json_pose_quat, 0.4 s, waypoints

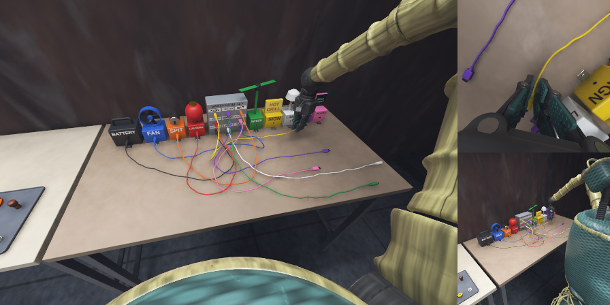R 755 -503 65, 1 -3 -100, 93 37 0, 11. Base. Head -13 44. Camera 130 -18 589, 70 -16 -70, -22 -98 0
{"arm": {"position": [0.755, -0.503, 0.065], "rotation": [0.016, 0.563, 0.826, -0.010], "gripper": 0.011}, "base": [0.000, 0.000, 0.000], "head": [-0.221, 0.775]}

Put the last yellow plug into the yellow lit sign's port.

{"arm": {"position": [0.736, -0.477, 0.079], "rotation": [0.016, 0.370, 0.929, -0.007], "gripper": 0.000}}
